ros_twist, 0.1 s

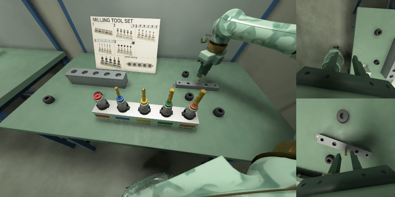R 504 -427 99, -1 0 -100, 13 -99 0, 29. L 431 394 248, 1 0 -100, 81 -59 0, 43. Base. Camera 195 -24 418, 59 -20 -78, -32 -95 0

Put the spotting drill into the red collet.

right_twist: {linear: {x: -0.001, y: -0.001, z: -0.063}, angular: {x: -0.03, y: -0.06, z: 0.00}}
right_gripper: {position: 0.029}
left_twist: {linear: {x: 0.000, y: 0.000, z: 0.000}, angular: {x: 0.00, y: 0.00, z: 0.00}}
left_gripper: {position: 0.043}
cmd_vel: {linear: {x: 0.000, y: 0.000}, angular: {z: 0.00}}
